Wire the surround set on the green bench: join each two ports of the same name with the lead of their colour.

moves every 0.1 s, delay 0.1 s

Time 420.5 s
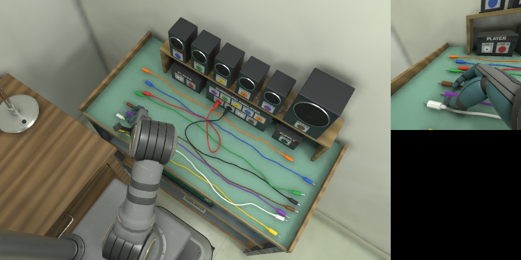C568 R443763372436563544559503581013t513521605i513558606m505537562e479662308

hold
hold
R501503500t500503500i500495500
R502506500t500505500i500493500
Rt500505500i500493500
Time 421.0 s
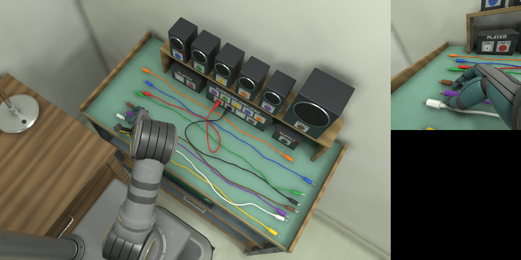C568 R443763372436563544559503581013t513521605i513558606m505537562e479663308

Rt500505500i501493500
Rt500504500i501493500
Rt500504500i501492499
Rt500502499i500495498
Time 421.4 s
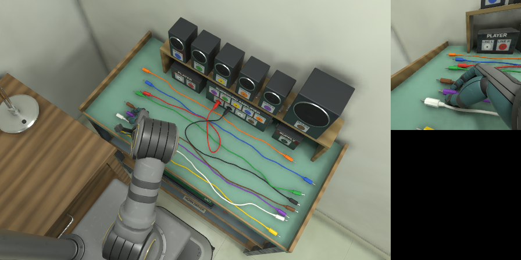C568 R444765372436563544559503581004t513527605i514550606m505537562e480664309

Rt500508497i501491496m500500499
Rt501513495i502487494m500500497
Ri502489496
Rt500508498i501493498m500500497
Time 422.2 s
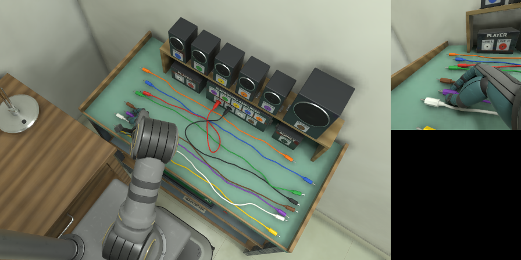C568 R443765372436563544559503581003t513527604i514548605m506537558e480664309

R503486498500509499500
R506480496500514499500
R514478492500519499500
R521477489500522499500
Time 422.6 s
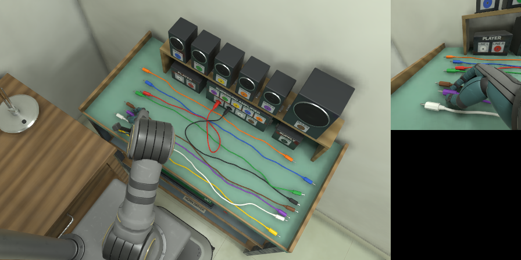C568 R444762372440564549565503576003t513527604i514548605m506537556e477661307

R528478486500524499500
R531479485500525499500t501507498i501493498m500500499
R532479485500525498500t501509498i501492498m500500498
R532480486499525498500t501510497i501490497
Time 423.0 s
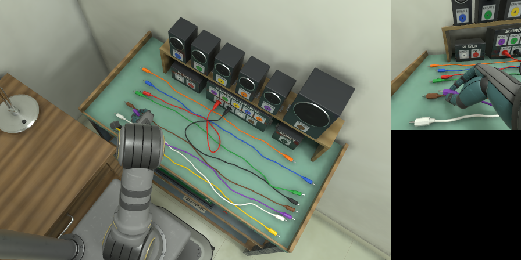C568 R452755369455564562581502558003t513527604i514548605m506537556e473654302

R532481487499525498500t502511497i502489496
R532482489499525499500t502512496i502488495m500501499
R533484491500526499500t502514496i503487495
R534485493500526499500i502487495
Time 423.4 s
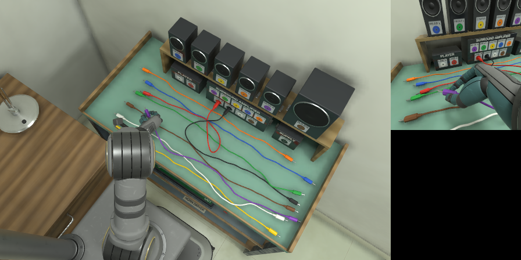C568 R463748365474565571594501534002t513527604i514547606m506537554e469648295

R535487496500526498500m500500499
R535488498499525498500
R535490500499525499500t501509497i501491497
R536491502500525499500t501506498i501494498
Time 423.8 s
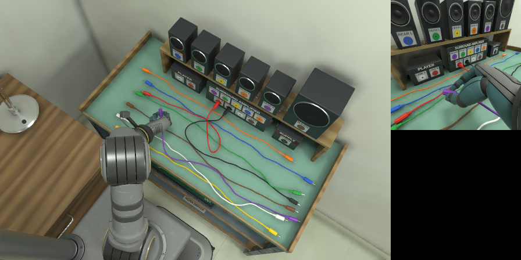C568 R474744363496566575600499506002t513528604i513548606m506538553e468646293

R537493504500525499500m500500501
R537494507500525498500
R538495508499525499500m500499502
R538495509499525499500
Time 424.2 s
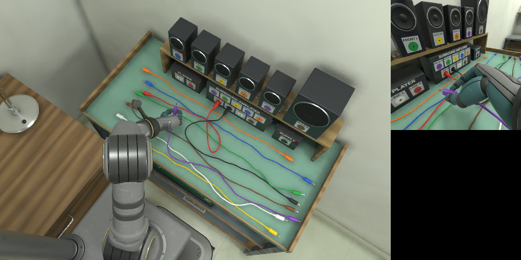C568 R486742364517566574598498479003t513527604i513548606m506538553e469648295

R539496510499525499500
R539498512500525498500
R537503515500522498500
R534508517500518499500
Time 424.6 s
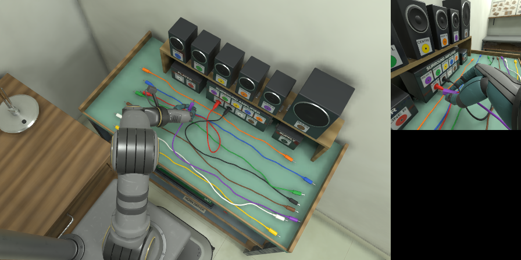C568 R497740367535566567590497457002t513527604i513548606m506537555e472652300

R528514519500511499500
R523517520500506500500
R517514519
R513510516
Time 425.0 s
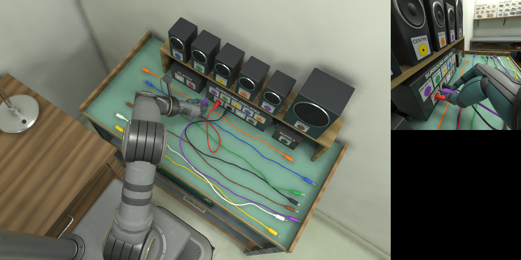C568 R509744373548566558580495440002t513527604i513548606m506537555e475660307

hold
hold
hold
hold
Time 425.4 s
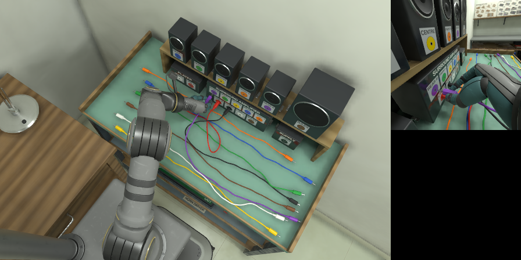C568 R512747377548566558579495439002t513527604i513548606m506537555e476663310

hold
R502500502
R503501503
R504501504
R504501505
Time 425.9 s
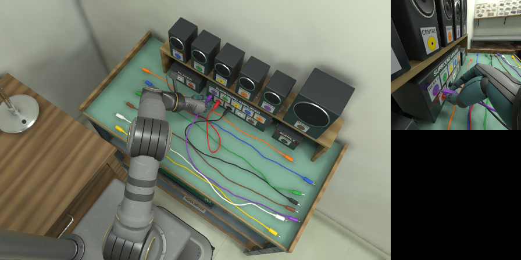C568 R512747377548566558579496439002t513527604i513548606m506537555e476664310

R504500505
R504500504
hold
hold
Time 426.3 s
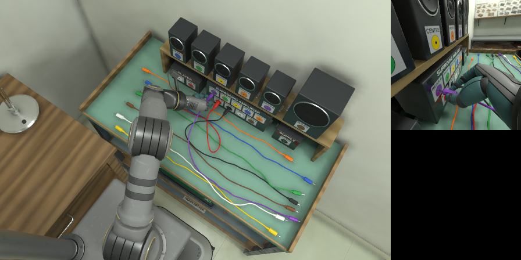C568 R513747379548566558579496439002t513527604i513548606m506537555e476665311

hold
R502500502t501509497i502491497m500500499
R504500503t501511497i502490496m500501499
R505500505t501512497i502488496
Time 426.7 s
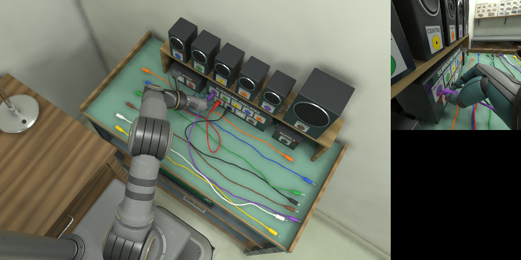C568 R513747379548566558580496440002t513528604i513548606m506537555e476665311

R506500507t502513496i502487495m500501499
Ri502486495
hold
Rt504512496
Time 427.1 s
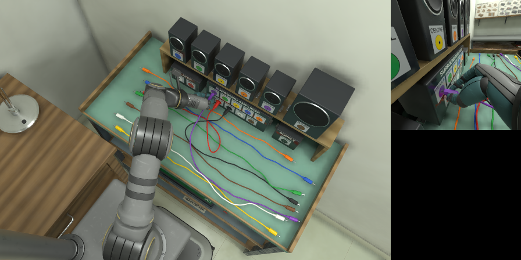C568 R514747380548566558579496439002t511529604i514548606m506538553e477666311

hold
hold
R502501504500504500500t505519493i504479491
R501502506500508500500t506523490i505475488
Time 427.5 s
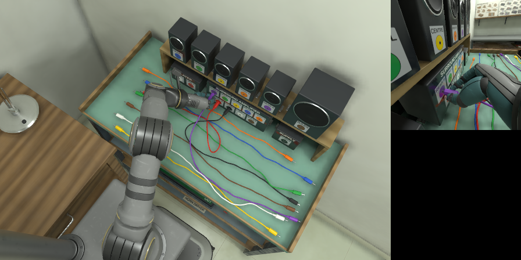C568 R514747380548566558579496439002t511529604i513548606m506538553e477666311

R501502509500512500500t506524489i505474487
R502502511500514500500
R503501511500513500500
R505501511500511500500
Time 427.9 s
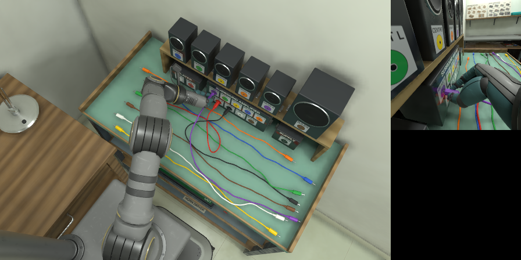C568 R514747381555566551571495430000t510531603i513549606m506538553e476670314

R506500512501509500500t505522491
R506500512501507500500
hold
R505501508500502500500
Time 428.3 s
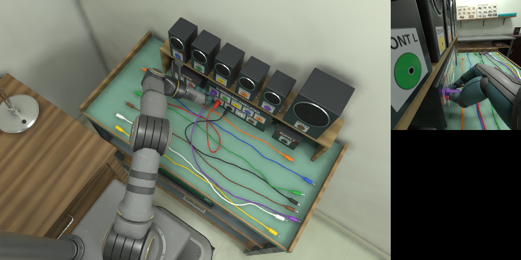C568 R515747383560566545563495423000t508533602i513550606m506538553e475675317

hold
hold
hold
hold
R503502503
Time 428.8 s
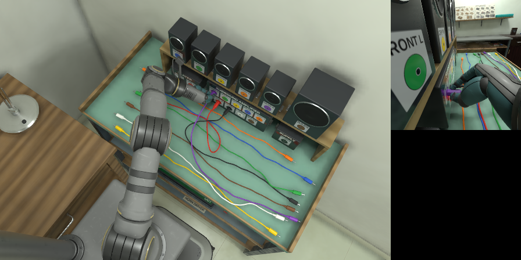C568 R515746383561566544562495422000t506534602i513550606m506538553e475676318

R501501501
R500500499
R499499497
hold
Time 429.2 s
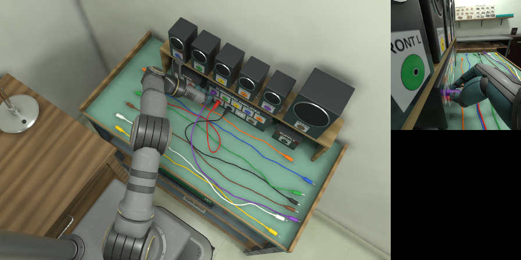C568 R515746383561566544562495422000t507533602i514550606m506538553e475675317

hold
R499499499
hold
hold
R500499500t506516493i503479491
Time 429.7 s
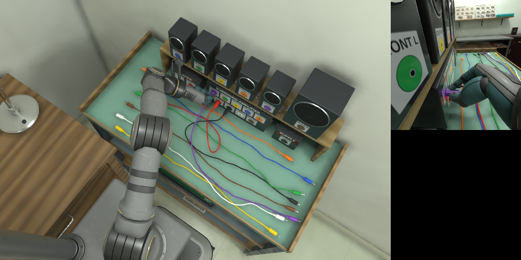C568 R514746383561566545563495422000t508533603i514549606m506538553e475674317

R501499500500499500500t502506498i501493498
R501499499500493500500t500499500i500501500
R501499499500488500500t500499500i500501500
R501497497500486500500t501498500i500501499
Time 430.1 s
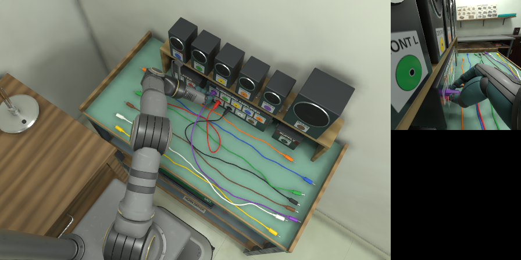C568 R514746383559566547565495424001t507531603i514551607m506538553e475674317

R500494495500487500500t501498500i500501499
R497487492500486500500t501494500i499505499m500500501
R495481489501483501500t503491501i499508500m500499504
R489475485501480501500t503493501i499506500m500498506
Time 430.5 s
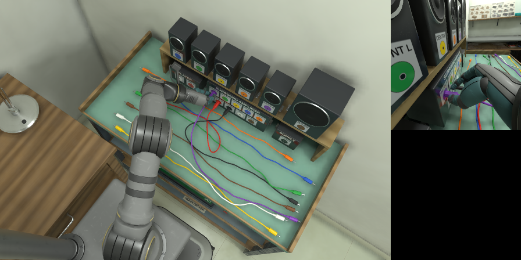C568 R514744382551565555576495435006t508528603i514554606m506538554e476667313

R483473483500477501500t503495501i499503500m500499506e499459463
R474478486500476501500t503498501m500500505
R466485491500474502500i500499500
R459492496500474502500
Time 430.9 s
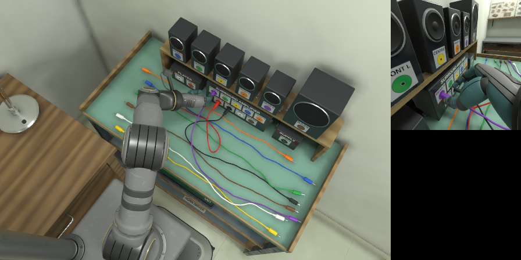C568 R507736378535565567590496456013t512521604i513558606m506537560e475655302

R454496499500474502500m499500502
R452499501500474501500
R451501502500473502500
R452503502500473502500
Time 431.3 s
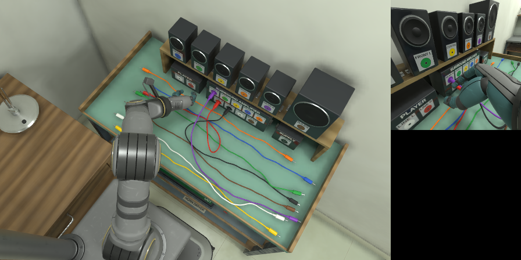C568 R494735378517566573598498480013t513521605i513558606m505537562e472649295

R453505502500473502500
R454508503500474502500
R454511503500474502500
R455514503501474502500
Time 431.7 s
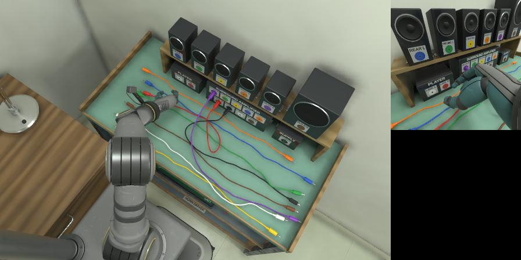C568 R476737379491566575599500513013t513521605i513558606m505537563e470647293

R456517503501473502500
R456520503501473502500
R457523504500473502500
R458525504500473502500
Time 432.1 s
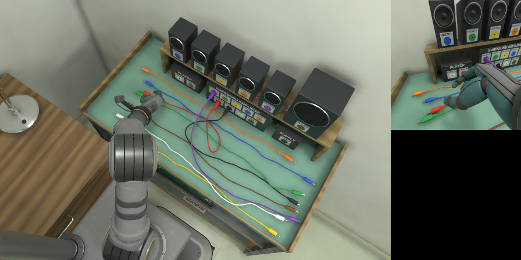C568 R461742380469565569591501541013t513521605i513558606m505537563e471648295

R459526504500473502500
R462528503501473502500
R467530503501474502500
R478532502501477501500
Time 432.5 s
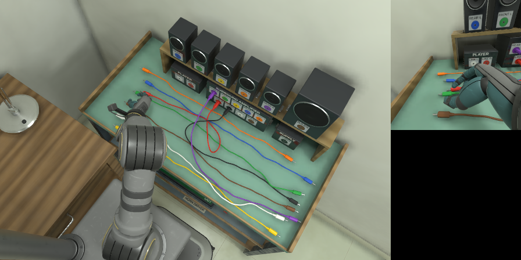C568 R447751381449564557576502565013t513521605i513558606m505537563e474654302

R489532502500481501500
R497528501500488501500
R500522500500493501500
R500514499
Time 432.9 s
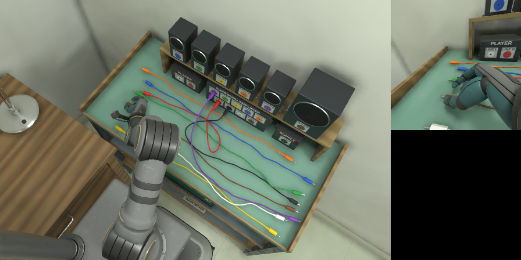C568 R443761381438564546562503579013t513521605i513558606m505537563e480663308

hold
hold
R501500500
hold
